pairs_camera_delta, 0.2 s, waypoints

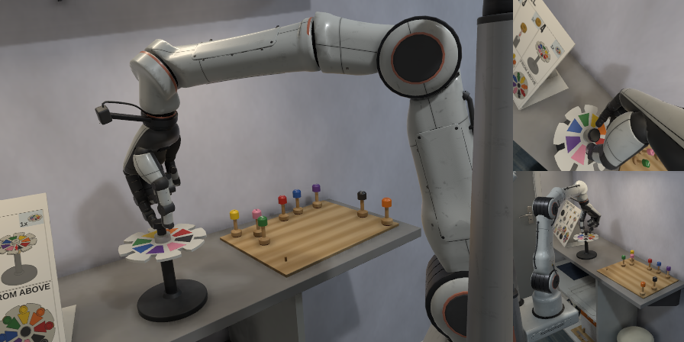R -191 95 834, 27 96 7, -60 11 79, 24, tips 21 35 177, 21 98 178, 9 62 105, -14 57 93, -30 56 84. Base. Camera 469, -10 -96 -26

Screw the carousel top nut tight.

position x=-1 y=+0 z=-1 rotation rx=-2.3 ry=-19.0 rz=-4.1 grip=-1 thumb thumb_x=+0 thumb_y=-1 thumb_z=+0 index index_x=+0 index_y=-1 index_z=+0 middle middle_x=+0 middle_y=+0 middle_z=+0 ring ring_x=+0 ring_y=+0 ring_z=+0 little little_x=+0 little_y=+0 little_z=+0 | base forward=+0 left=+0 turn_left=+0.0
